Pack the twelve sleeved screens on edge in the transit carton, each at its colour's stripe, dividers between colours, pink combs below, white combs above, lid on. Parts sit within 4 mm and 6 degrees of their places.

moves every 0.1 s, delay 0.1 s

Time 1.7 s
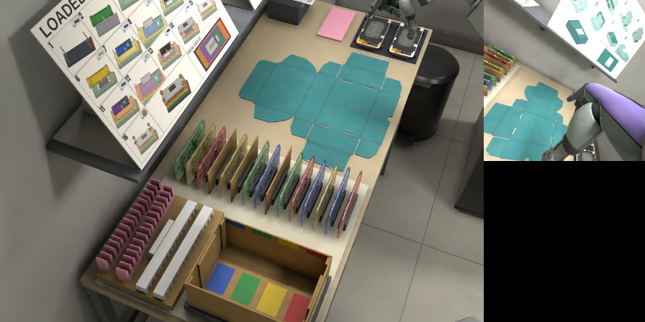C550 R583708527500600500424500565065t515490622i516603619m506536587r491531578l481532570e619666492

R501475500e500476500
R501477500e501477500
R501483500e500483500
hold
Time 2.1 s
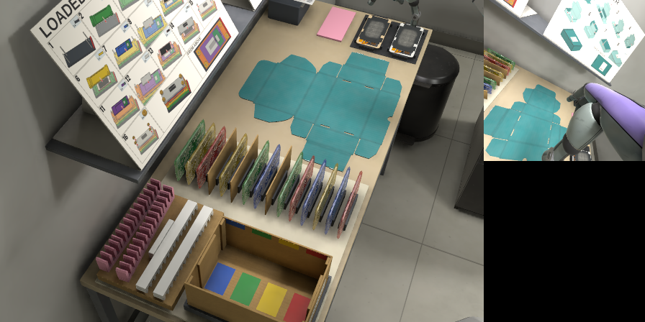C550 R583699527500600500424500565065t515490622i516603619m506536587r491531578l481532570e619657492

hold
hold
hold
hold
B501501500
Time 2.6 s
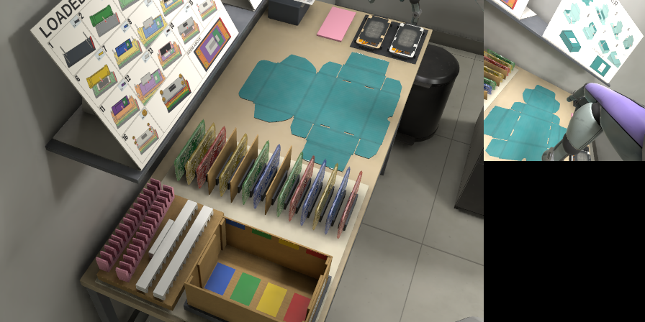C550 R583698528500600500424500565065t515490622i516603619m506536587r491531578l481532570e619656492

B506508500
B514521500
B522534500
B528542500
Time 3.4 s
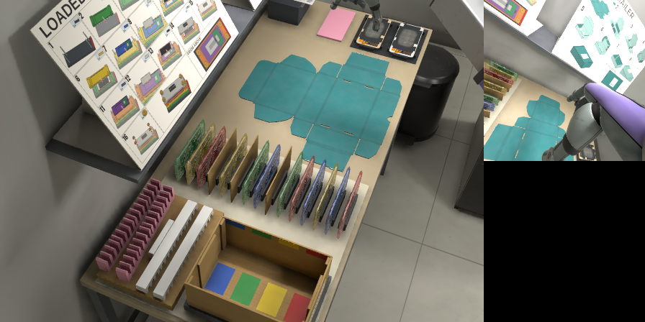C550 R558698521500600500424500565065t515490622i516603619m506536587r491531578l481532570e594656485

B510515500
hold
hold
hold
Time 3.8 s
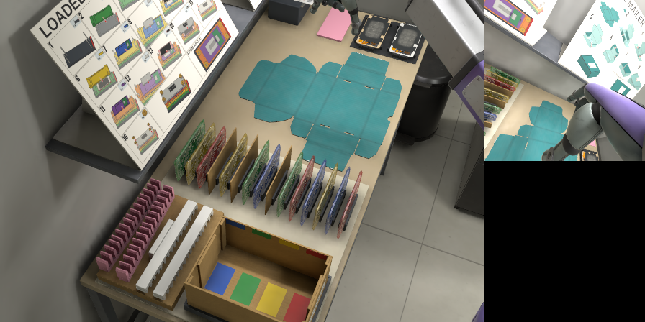C550 R549698518500600500424500565065t515490622i516603619m506536587r491531578l481532570e585655482

hold
R494504495t500503500i500498501
R488508489500499500500t500506500i500495502
R479515482500498500500t500509500i500492502
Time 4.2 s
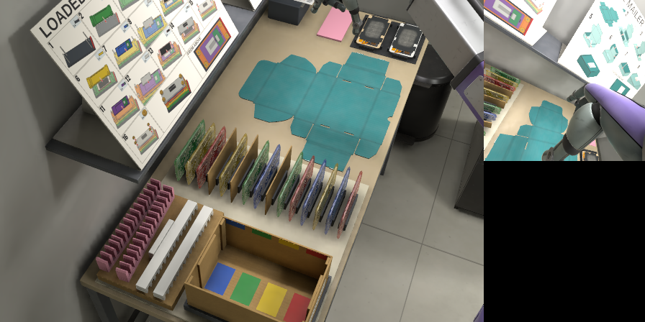C550 R549698518500600500424500565064t515491622i516603619m506536587r491531578l481532570e584656482

R472519477500497501500t500511500i499490503
R466523472501496501500t500511500i499490502
R462525469501496501500t500512500
R461526468500496501500t500511500i500493501
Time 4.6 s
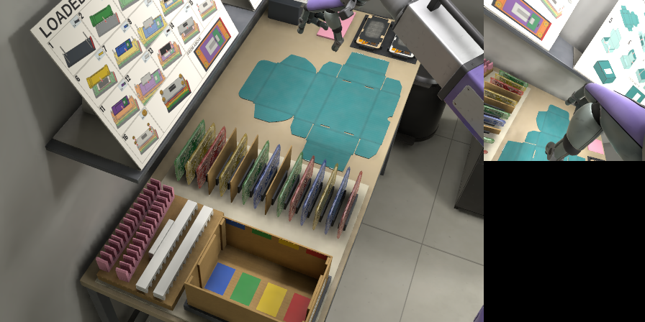C550 R538706509500600500421500562047t515502622i515592622m506536587r491531578l481532570e576663475

R460527468500496501500t500508500i500492501
R460527468500496501500t500506500i500490501
R460527468500496501500t500504500i500490501
R460527468500496501500t500504500i500491500
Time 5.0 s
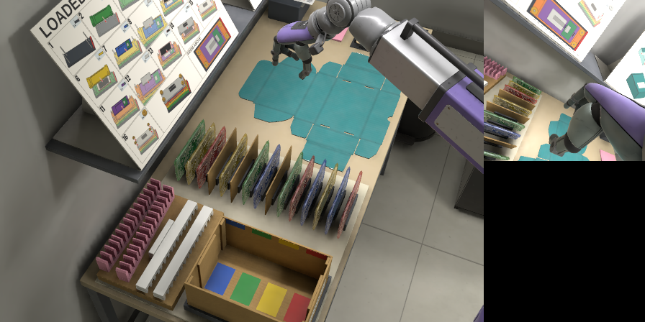C550 R522717496499600501418499558031t515513622i515583623m506536587r491531578l481532570e564672465

R461527469500496501500t500505500i500492500
R461527469500496502500t500506500
R460527468500496502500t500500499i500496500
R460527468500496501500t501506498i501487498m500499499r500500498l501500499
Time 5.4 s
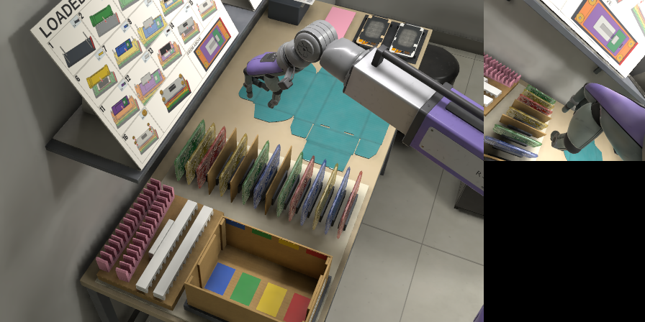C550 R505728484499600501415498553021t515519622i515573623m506536587r491531578l481532570e551682456

R461526468501496501500t500496500i499500500m500500501r500500499l501500500
R461526469501497501500t500500501i500503500m500500501
R461527468500496502500t499502501m500500501r500500501
R460527468500496502500
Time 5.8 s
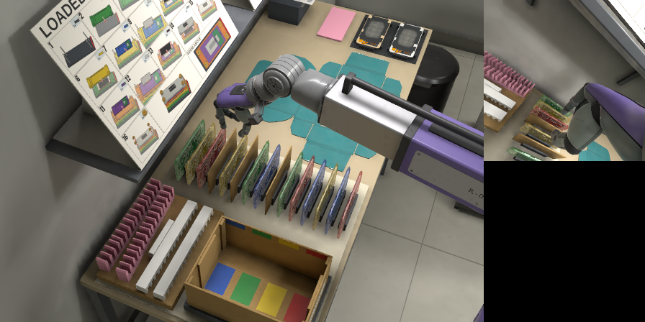C550 R489740471498600502413497549019t515519622i515569623m506536587r491531577l482532570e538691446

R460527468500496501500t500504500
R461526469500496501500
R461527469500496501500
R461527469500496501500
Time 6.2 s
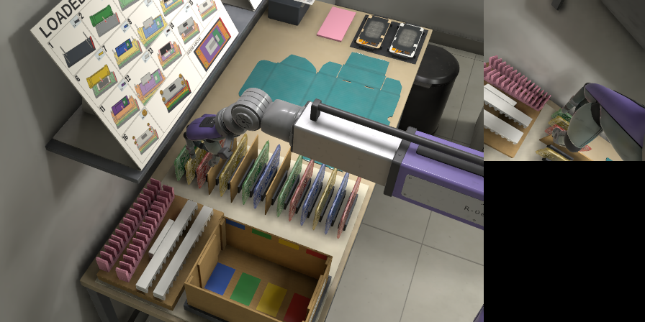C550 R473751458497600502410496544015t515523622i515572623m506536587r491531578l482532570e524701437

R461526469500496502500
R461526468500496502500
R462526469500496501500
R465524472500497501500
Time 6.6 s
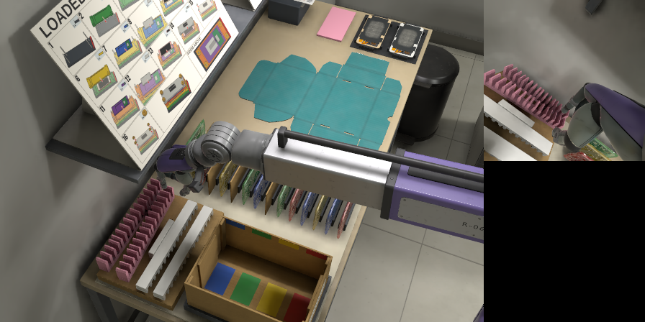C550 R456762445495600502408495539015t515524622i515572623m506536587r491531578l482532570e509711428

R469520476500497501500
R477515481
R484511487500498501500
R492505493
